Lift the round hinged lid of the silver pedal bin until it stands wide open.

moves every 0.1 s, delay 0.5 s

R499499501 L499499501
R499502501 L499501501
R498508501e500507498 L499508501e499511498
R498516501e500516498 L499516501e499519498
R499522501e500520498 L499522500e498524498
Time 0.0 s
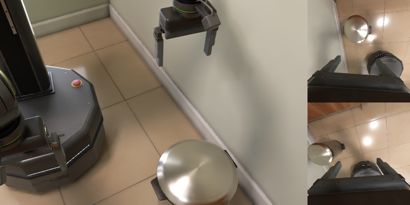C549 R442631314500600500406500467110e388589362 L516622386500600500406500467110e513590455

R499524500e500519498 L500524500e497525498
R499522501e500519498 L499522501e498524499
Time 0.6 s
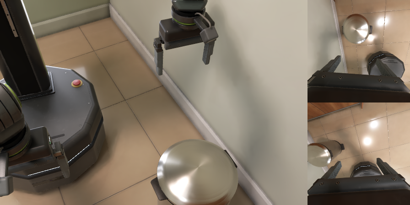C549 R442641314500600500406500467110e388598362 L516632386500600500406500467110e512600455

hold
hold
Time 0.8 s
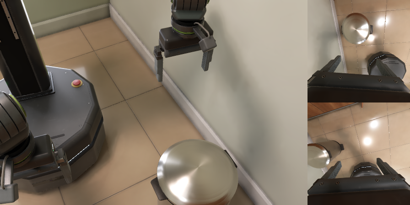C549 R442646314500600500406500467110e388602362 L516637386500600500406500467110e512605455

hold
hold
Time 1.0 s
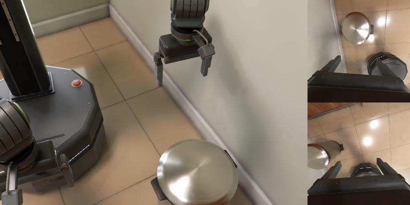C549 R442650314500600500406500467110e388607362 L516641386500600500406500467110e512609455

L499500501
L498501499500499500460
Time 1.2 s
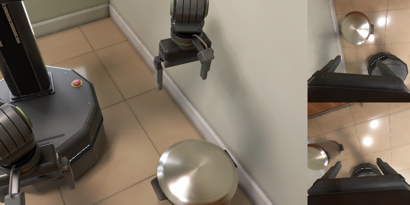C549 R442651314500600500406500467110e388609362 L516642386500600500406500467110e513610455

L495504496498497499460
L492510490496494498460
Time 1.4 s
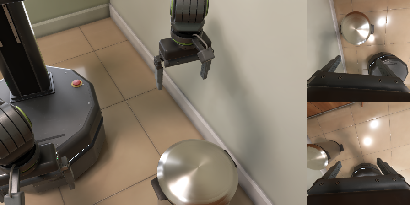C549 R442651314500600500406500467110e388609362 L516642386500600500406500467110e513610455

L487517483495491497500
L483523478493488496460
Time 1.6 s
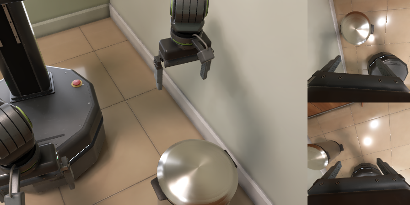C549 R442651314500600500406500467110e388609362 L516642386500600500406500467110e513610455

L481525476492486496460
L482525477492485496460
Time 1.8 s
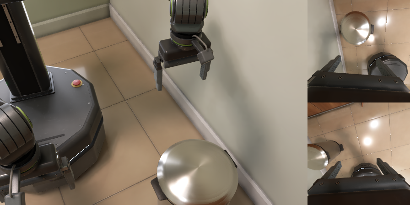C549 R442651314500600500406500467110e388609362 L515643385500600499406500465110e512612455

L483525477491485495460
L483525478491485495460
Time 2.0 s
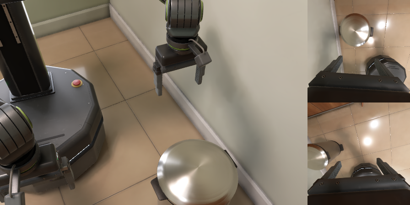C549 R442651314500600500406500467110e388609362 L513647382502600495409500459084e508618452

L484524479492485496473
L486524480492485496500
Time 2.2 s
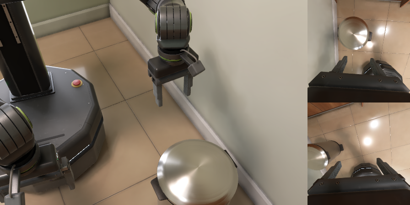C549 R442651314500600500406500467110e388609362 L509653376506599490414500449056e501626449

L486524481491485495500
L487524481491485495500
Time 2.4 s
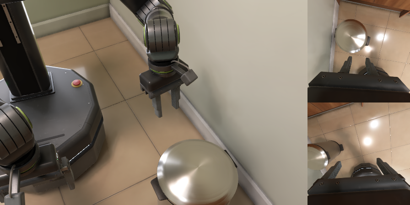C549 R442651314500600500406500467110e388609362 L505659371511598485420500440027e492634446

L488523482492485495500
L489522483492486495500
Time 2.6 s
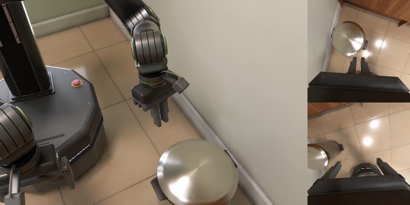C549 R442651314500600500406500467110e388609362 L502664366516597480428498431000e483640443

L489522485491486495500
L490522486491485496500
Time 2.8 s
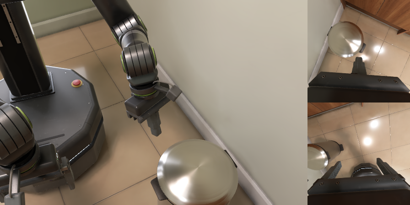C549 R442651314500600500406500467110e388609362 L499670361522595476436496423000e473645441

L491522487491485496500
L492522487491485495500
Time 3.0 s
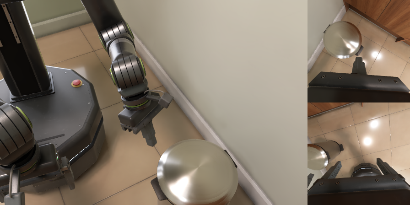C549 R442651314500600500406500467110e388609362 L496675357528592474445493417000e464649439

L494522489492485495500
L495521490492485496500
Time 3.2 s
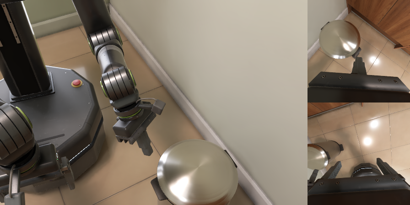C549 R442651314500600500406500467110e388609362 L494680354534589471454489412000e455651437

L496520491491485496500
L496520493491485496500
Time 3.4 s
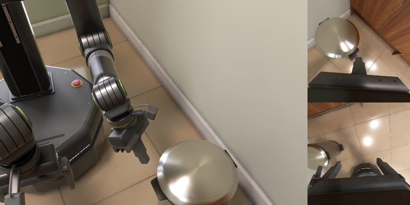C549 R442651314500600500406500467110e388609362 L492686351540586470465484408000e449652436

L497521494492485496500
L499521496492486496500
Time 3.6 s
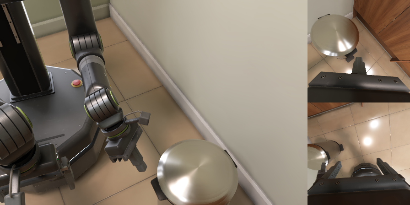C549 R442651314500600500406500467110e388609362 L491691348547583470475480405000e443652434

L501519498492488496500
L501516500494490497500
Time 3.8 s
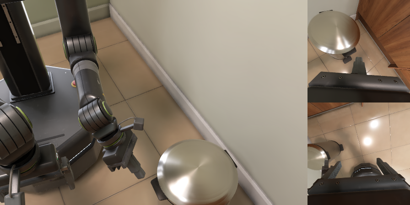C549 R442651314500600500406500467110e388609362 L490696346553579470485474404000e439652432

L501512501496493498500
L501507501498496499500
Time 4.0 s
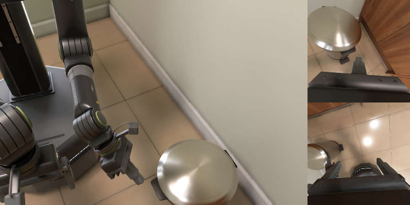C549 R442651314500600500406500467110e388609362 L490701344559576472496469405000e437651430

hold
hold
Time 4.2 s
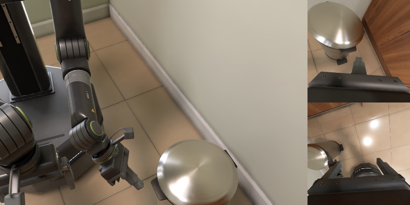C549 R442651314500600500406500467110e388609362 L490705344564572474503463407000e436651428

hold
hold
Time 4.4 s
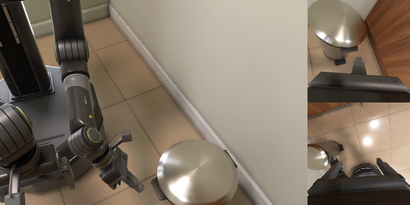C549 R442651314500600500406500467110e388609362 L490708344567570475508460409000e436650426

hold
hold
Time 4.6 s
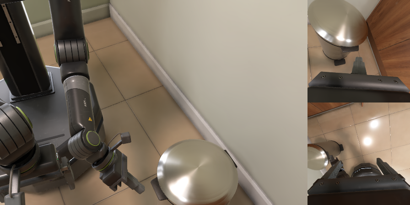C549 R442651314500600500406500467110e388609362 L491709344567570476509460409000e436650425

hold
L501504501
L502511502500500499500
L505519502500500497500
L507525503501499496500
L510527504502499494500
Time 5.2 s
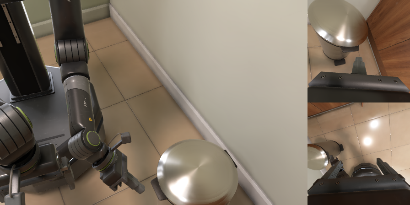C549 R442651314500600500406500467110e388609362 L491709344567570476509460409000e436650426

L511525505503500493500
L511521506503500493500
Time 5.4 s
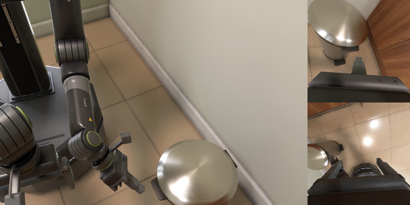C549 R442651314500600500406500467110e388609362 L491711344567570476509460409000e437650425

L512516506502500494500
L513507507502500497500
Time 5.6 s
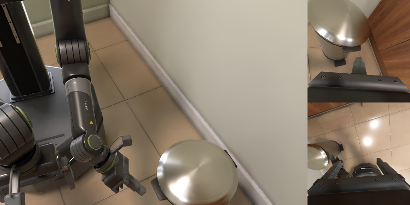C549 R442651314500600500406500467110e388609362 L492716345569568476508460409000e439649422

L512498506
L507489505500500500500
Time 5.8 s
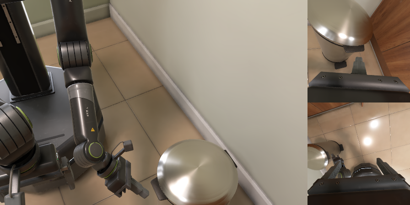C549 R442651314500600500406500467110e388609362 L495722346573565478507462408000e442648417

L502481502
L500475501
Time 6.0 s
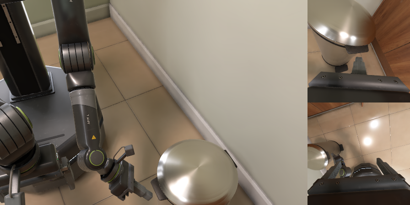C549 R442651314500600500406500467110e388609362 L497727347576562479505463407000e444645412

L502471502500500500500
L504465503499500501500
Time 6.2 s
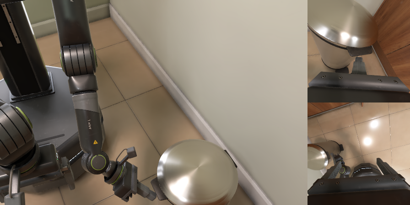C549 R442651314500600500406500467110e388609362 L501728348577561480504464407000e446645412

L507459504
L512453506
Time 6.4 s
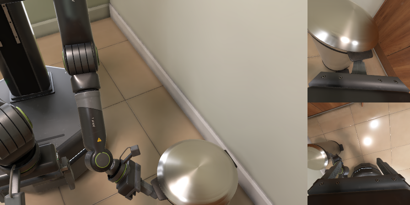C549 R442651314500600500406500467110e388609362 L502725349577561480504464407000e445647417

L517450508500500501500
L522450510
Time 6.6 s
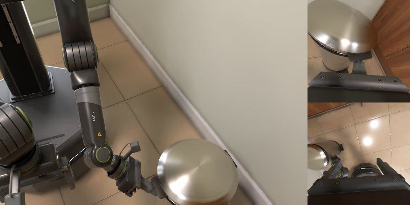C549 R442651314500600500406500467110e388609362 L502720349577561480504464407000e443649422

L525452512499500500500
L528455513499500500500
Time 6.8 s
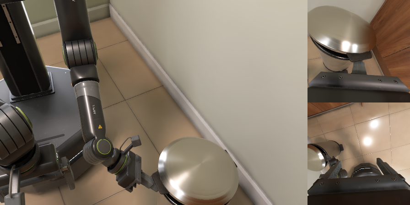C549 R442651314500600500406500467110e388609362 L503712349576562479505463407000e442650427

L531458514
L535461515500500501500
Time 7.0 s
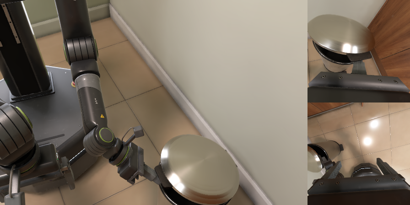C549 R442651314500600500406500467110e388609362 L506701351576562479505463407000e444651432

L538463517
L540467518499499501500
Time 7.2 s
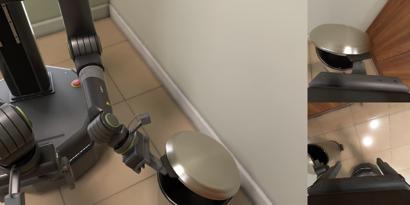C549 R442651314500600500406500467110e388609362 L511690353575563479505463407000e448651435

L542472519
L544477520499500501500
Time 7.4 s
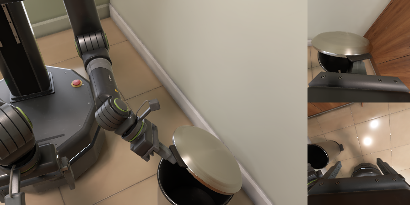C549 R442651314500600500406500467110e388609362 L517681356574563479505463407000e455651438

L544481521
L541486520
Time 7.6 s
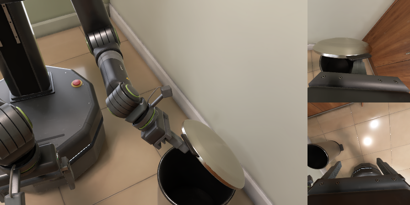C549 R442651314500600500406500467110e388609362 L525673360574564478505463407000e466648442

L537491518500500500500
L531495515499500501500
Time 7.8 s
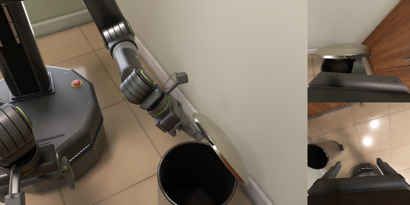C549 R442651314500600500406500467110e388609362 L534666364573565478506462408000e477644446

L524497512
L515498508
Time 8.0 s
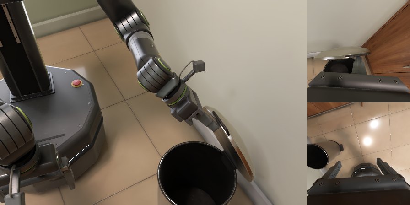C549 R442651314500600500406500467110e388609362 L544662368572565478506462408000e488637451

L508499505
hold
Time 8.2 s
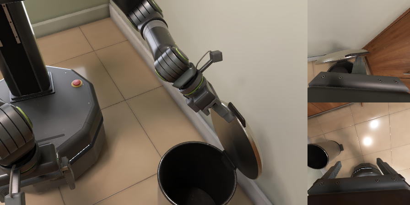C549 R442651314500600500406500467110e388609362 L553660373572565478506462408000e495632456

hold
hold
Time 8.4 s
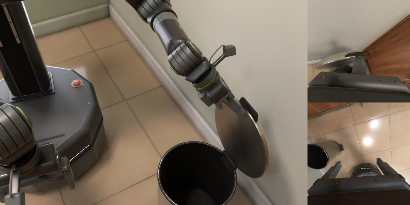C549 R442651314500600500406500467110e388609362 L559659376572566477507461408000e498628458

R499499500 L495497499
L489494496500499500540
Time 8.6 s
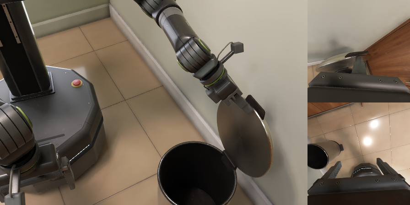C549 R442651314500600500406500467110e388609362 L562659377572566477507461408000e500627459

L479489491500500500540
L471484487500500500540
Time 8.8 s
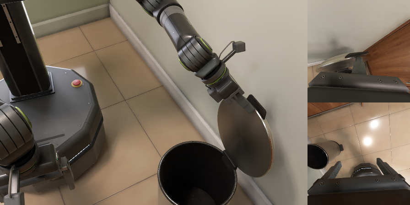C549 R442651314500600500406500467110e388609362 L563659377572566477506461408000e500626459

R498499501 L467482485500500500540
L466482485500500500540
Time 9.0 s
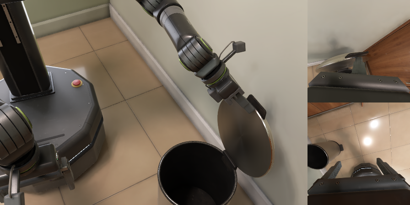C549 R442651314500600500406500467110e388609362 L562658377572566477507461408000e500627459

L469484487500500500540
L474485489500500500540
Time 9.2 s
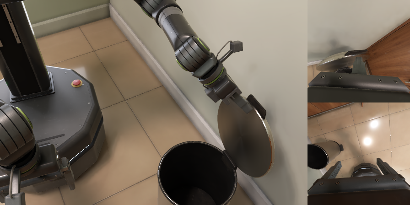C549 R442651314500600500406500467110e388609362 L558657375572566477507461408000e498628458

L481490492500500500540
L488493495500500499540
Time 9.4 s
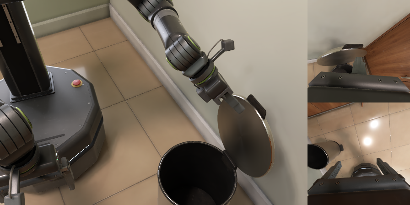C549 R442651314500600500406500467110e388609362 L551653372572566477507461408007e496631454

L494496498500500500540
L498498500500500500531
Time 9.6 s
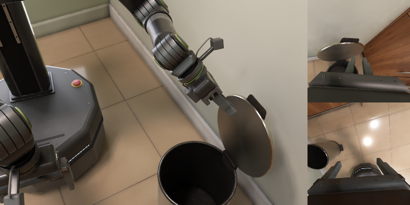C549 R442651314500600500406500467110e388609362 L544649369572566477507461408036e493634450

hold
R499499501
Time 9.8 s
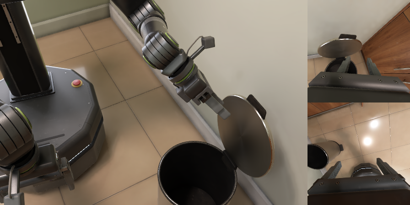C549 R442651314500600500406500467110e388609362 L540647367571566477507461408065e490636447

hold
hold
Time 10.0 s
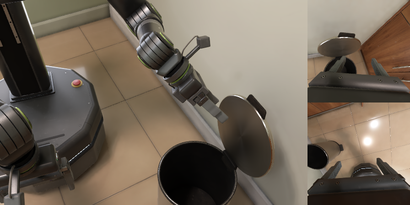C549 R442651314500600500406500467110e388609362 L538646366572566477507461408094e489636446

hold
hold
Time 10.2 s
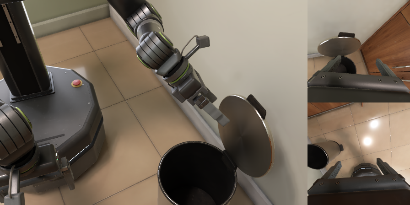C549 R442651314500600500406500467110e388609362 L538646366572566477507461408110e489636446

hold
hold
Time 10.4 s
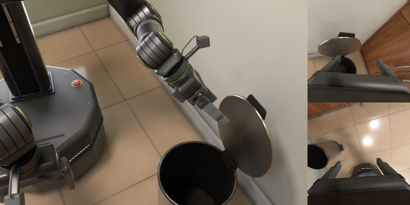C549 R442651314500600500406500467110e388609362 L538646366572566477507461408110e489636446

hold
hold
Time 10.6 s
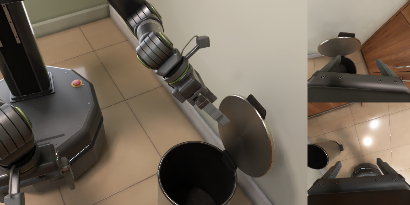C549 R442651314500600500406500467110e388609362 L538646366572566477507461408110e489636446

hold
hold
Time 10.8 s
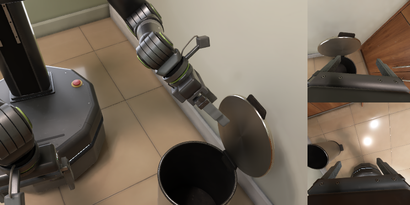C549 R442651314500600500406500467110e388609362 L538646366572566477507461408110e489636446

hold
hold
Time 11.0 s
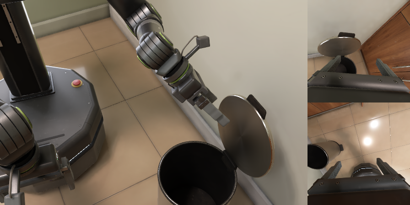C549 R442651314500600500406500467110e388609362 L538646366572566477507461408110e489636446

done
